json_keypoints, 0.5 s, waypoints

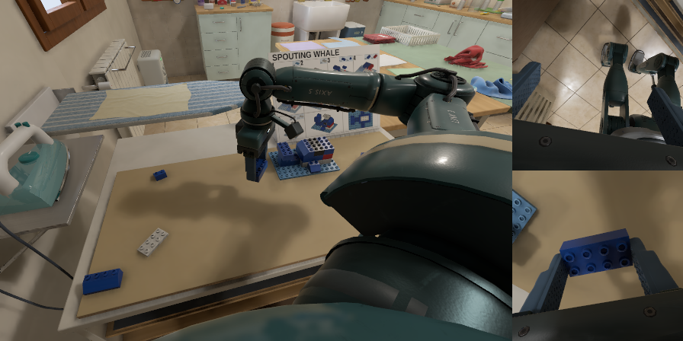R 380 -354 940, 1 1 -100, -40 92 0, 62. L 301 282 1125, 0 0 -100, 0 -100 0, 110. Base. Head -45 43. Camera 88 -59 1308, 52 -52 -68, -71 -71 0
{"right": {"points": [379.5, -355.4, 1060.1, 396.8, -392.2, 939.9, 363.8, -316.7, 940.3]}, "left": {"points": [300.6, 282.0, 1245.2, 300.6, 216.9, 1125.2, 300.6, 346.9, 1125.2]}, "base": [0.0, 0.0, 0.000], "head": [-0.787, 0.743]}

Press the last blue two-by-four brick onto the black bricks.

{"right": {"points": [364.3, -527.0, 1063.8, 392.5, -550.5, 944.1, 339.0, -503.2, 943.5]}, "left": {"points": [300.6, 281.9, 1245.3, 300.6, 216.9, 1125.3, 300.6, 346.9, 1125.3]}}
